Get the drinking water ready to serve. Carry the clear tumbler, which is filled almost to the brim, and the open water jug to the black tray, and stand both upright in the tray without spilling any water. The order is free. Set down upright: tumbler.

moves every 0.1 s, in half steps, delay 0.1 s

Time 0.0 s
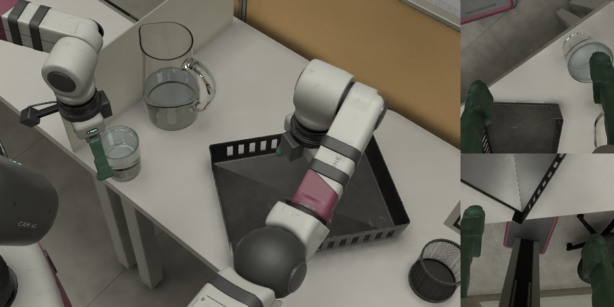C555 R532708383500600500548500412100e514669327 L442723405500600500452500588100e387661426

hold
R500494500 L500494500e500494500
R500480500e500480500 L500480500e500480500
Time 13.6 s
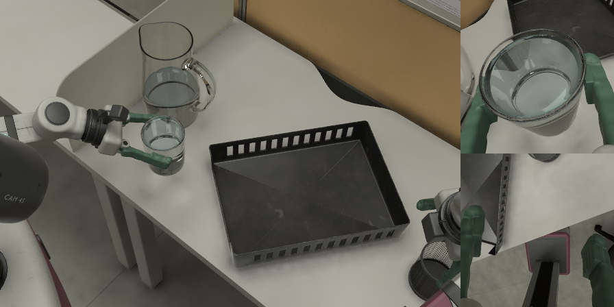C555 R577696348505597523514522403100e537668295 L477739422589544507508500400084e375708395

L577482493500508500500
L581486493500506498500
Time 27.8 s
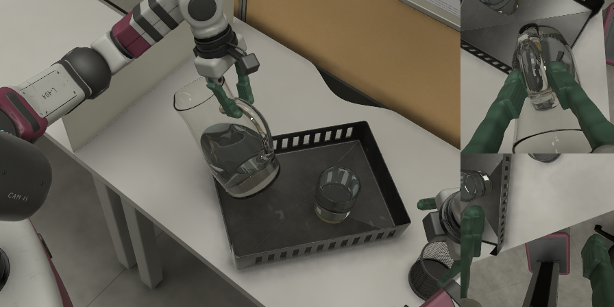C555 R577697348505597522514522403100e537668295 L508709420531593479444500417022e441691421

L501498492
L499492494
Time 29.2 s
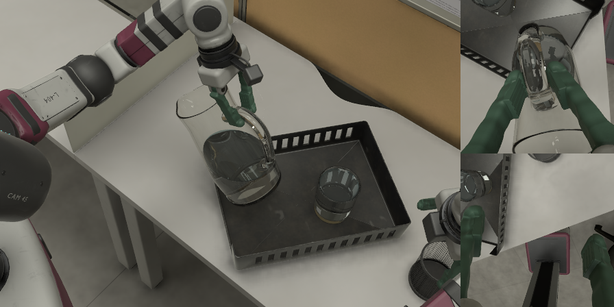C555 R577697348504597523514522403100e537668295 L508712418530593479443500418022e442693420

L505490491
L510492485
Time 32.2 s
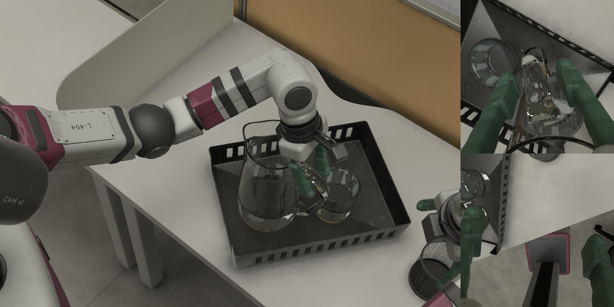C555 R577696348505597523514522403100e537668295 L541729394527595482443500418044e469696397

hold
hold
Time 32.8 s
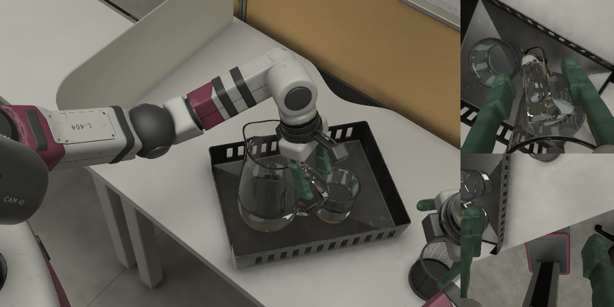C555 R577696348505597523514522403100e537668295 L541729395527595482443500418050e469696397

L502502504
hold
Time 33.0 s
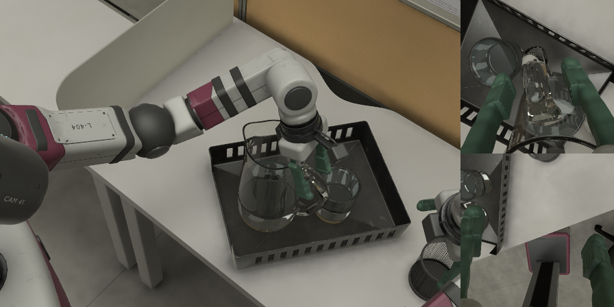C555 R577696348505597523514522403100e537667295 L541730395527595482443500418050e470695397

hold
hold
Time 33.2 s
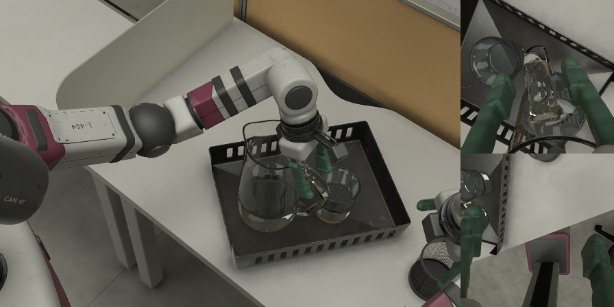C555 R577696348505597523514522403100e537667295 L541730395527595482443500418050e470695397

L500498500
L500496500
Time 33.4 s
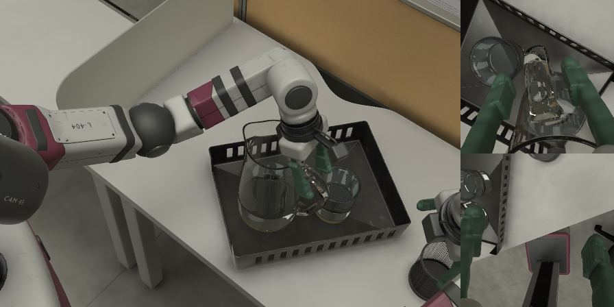C555 R577696348505597523514522403100e537667295 L541730395527595482443500418050e470695397

L498486500
L498476502500502500523
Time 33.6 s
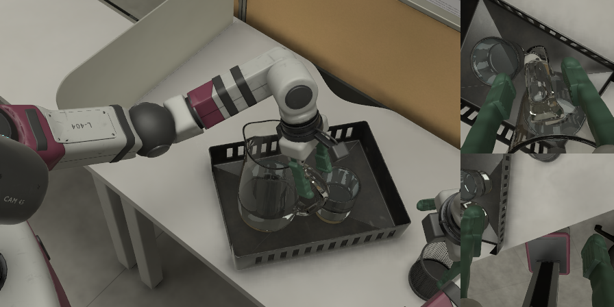C555 R577696348505597523514522403100e537667295 L541729395527595482443500418050e470695397

L496462504
L494446503500500502540
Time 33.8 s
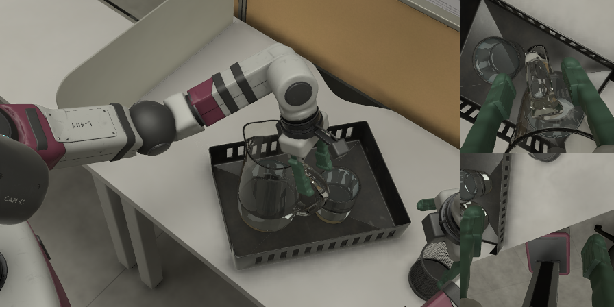C555 R577696348505597523514522403100e537667295 L541726396527595482442500418050e470693398

L496430504500500500540
L494424503500500500540
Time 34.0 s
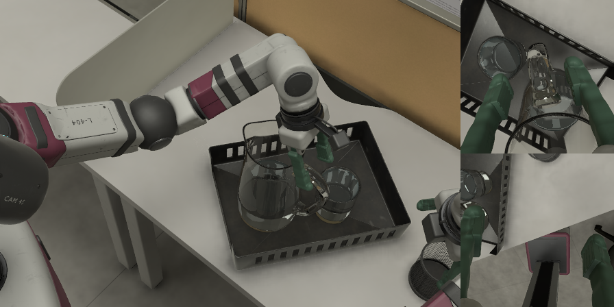C555 R577696348505597523514522403100e537667295 L540719396527595482443500418063e471690400

L494430501
L496444502
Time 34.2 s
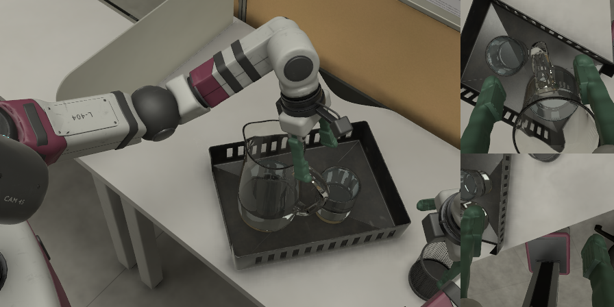C555 R577696348505597523514522403100e537667295 L540712396527595482443500418077e472688401

L498466502
L500484502
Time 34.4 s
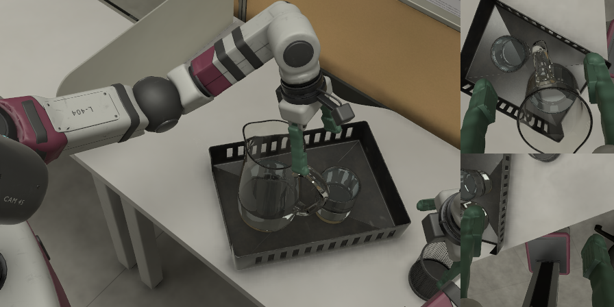C555 R577696348505597523514522403100e537667295 L539706396527595482443500418095e473684402

L500494500
hold
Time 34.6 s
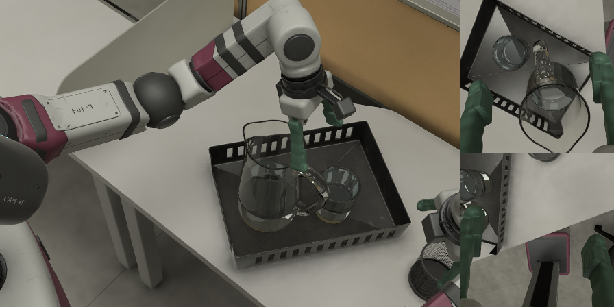C555 R577696348505597523514522403100e537668295 L539704397527595482443500418099e474683402

hold
hold
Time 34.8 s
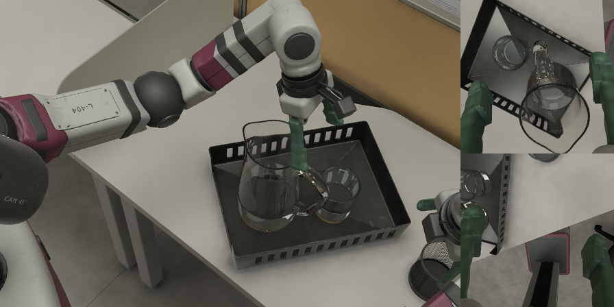C555 R577696348505597523514522403100e537668295 L539704397527595482443500418099e474683402

hold
hold
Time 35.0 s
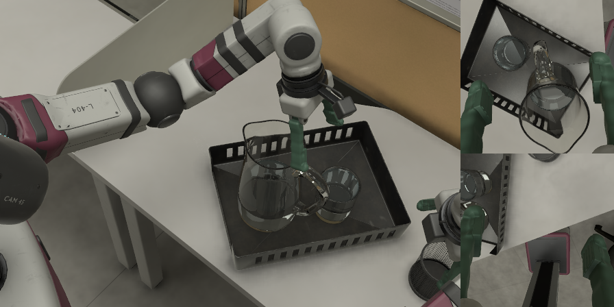C555 R577696348505597523514522403100e537667295 L539704397527595482443500418099e474683402

hold
hold
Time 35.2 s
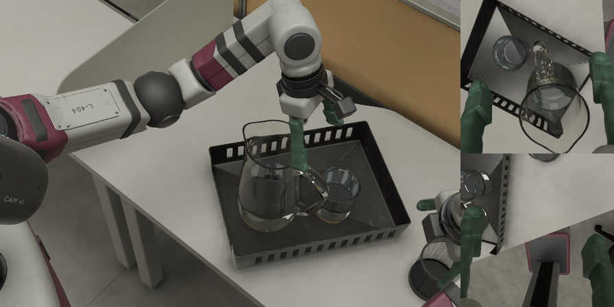C555 R577696348505597523514522403100e537667295 L539704397527595482443500418099e474683402

hold
hold
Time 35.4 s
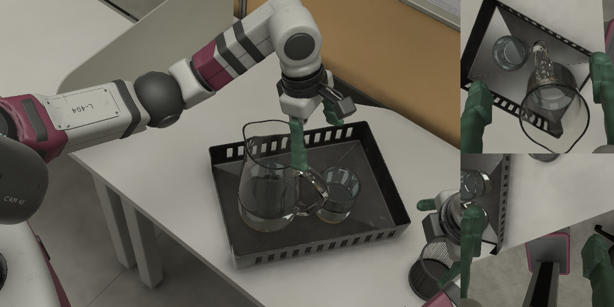C555 R577696348505597523514522403100e537667295 L539704397527595482443500418099e474683402

hold
hold
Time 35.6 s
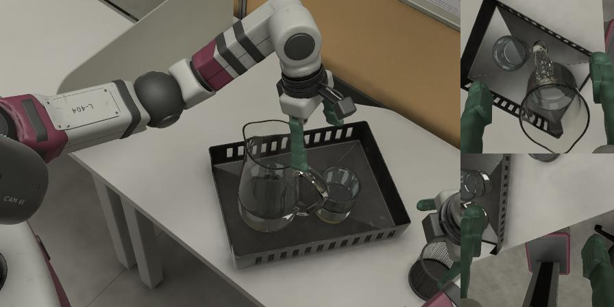C555 R577696348505597523514522403100e537667295 L539704397527595482443500418099e474683402

hold
hold
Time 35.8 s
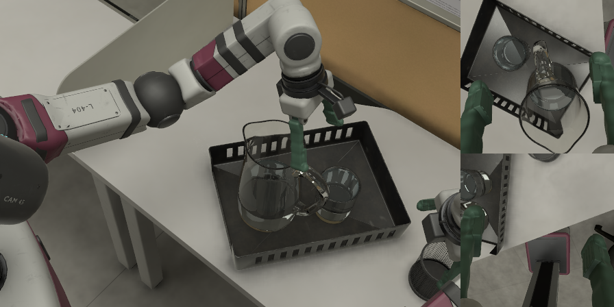C555 R577696348505597523514522403100e537667295 L539704397527595482443500418099e474683402

hold
hold
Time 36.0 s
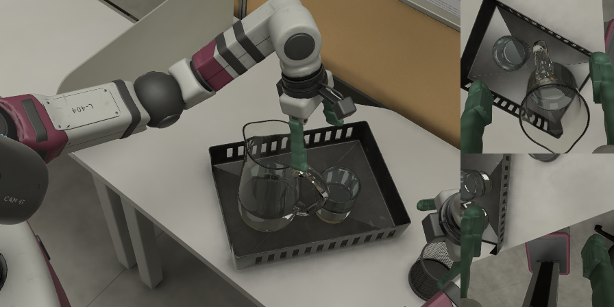C555 R577696348505597523514522403100e537667295 L539704397527595482443500418099e474683402

hold
hold
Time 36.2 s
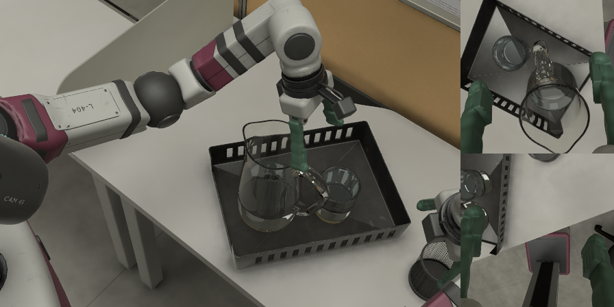C555 R577696348505597523514522403100e537667295 L539704397527595482443500418099e474683402

hold
hold
